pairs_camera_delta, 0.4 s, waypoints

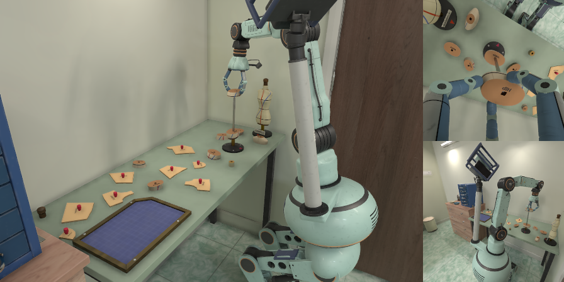R 116 -236 1442, -6 94 34, -58 25 -78, 49, tips 0 -28 144, 31 14 146, -32 14 146. Base. Camera 631, 0 -92 -39

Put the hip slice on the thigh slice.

position x=+0 y=+9 z=+4 grip=-15 thumb thumb_x=+0 thumb_y=+0 thumb_z=+0 index index_x=-10 index_y=-2 index_z=-3 middle middle_x=+11 middle_y=-2 middle_z=-3 | base forward=+0 left=+0 turn_left=+0.0
